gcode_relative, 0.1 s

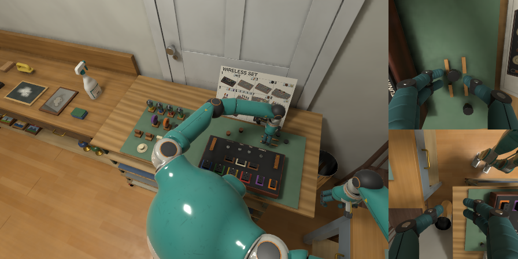R 394 -307 215, 1 0 -100, -48 88 0, 36, tips 0 -27 146, 12 26 147, -12 26 147. L 571 86 49, 0 0 -100, 96 27 0, 35, tips 0 27 145, 12 -26 146, -12 -26 146. Base. Camera -109 -166 1118, 34 46 -82, 72 -68 -8

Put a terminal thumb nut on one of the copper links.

T1 G91 G1 X0.0 Y0.0 Z0.0 A0.0 B0.0 C0.0 S36.2
T2 G91 G1 X0.4 Y-0.2 Z-3.7 A0.0 B0.0 C0.0 S35.2
